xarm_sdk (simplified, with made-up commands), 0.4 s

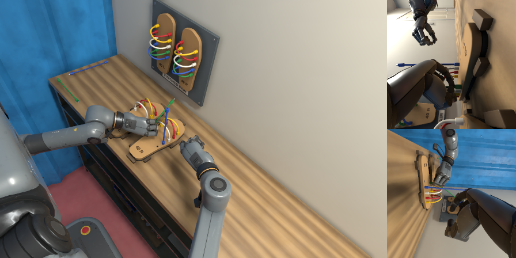R 562 -138 136, 76 41 -50, -30 91 30, 8, tips 17 29 108, 25 64 109, 6 44 75, -13 40 67. L 533 77 45, 84 7 -55, -27 91 -30, 0, tips 18 -38 107, 24 -51 109, 6 -45 63, -14 -43 57. Base. Camera 166 -424 779, 51 42 -75, 75 -65 15
right.set_servo_cartesian([562.1, -137.8, 136.3, 149.4, 54.4, 172.5])
right.set_gripper_position(74)
right.move_thumb(17.2, 28.8, 107.8)
right.move_index(25.5, 63.6, 108.8)
right.move_middle(5.6, 43.7, 75.0)
right.move_ring(-13.1, 40.2, 66.8)
left.set_servo_cartesian([532.9, 77.0, 44.7, -150.9, 51.3, -139.8])
left.set_gripper_position(0)
left.move_thumb(18.4, -38.1, 107.5)
left.move_index(24.3, -51.3, 109.0)
left.move_middle(5.6, -45.1, 63.5)
left.move_ring(-13.5, -42.5, 57.0)
base.move(0.0, 0.0, 0.0)

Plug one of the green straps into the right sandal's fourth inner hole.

right.set_servo_cartesian([562.3, -137.5, 136.5, 149.4, 54.4, 172.5])
right.set_gripper_position(78)
right.move_thumb(17.0, 28.0, 108.1)
right.move_index(25.6, 63.6, 108.8)
right.move_middle(5.6, 43.7, 74.9)
right.move_ring(-13.1, 40.2, 66.9)
left.set_servo_cartesian([532.9, 78.4, 45.0, -151.2, 51.4, -140.1])
left.set_gripper_position(180)
left.move_thumb(16.6, -19.6, 109.3)
left.move_index(25.8, -71.9, 108.5)
left.move_middle(5.6, -44.5, 73.9)
left.move_ring(-13.3, -39.8, 67.3)
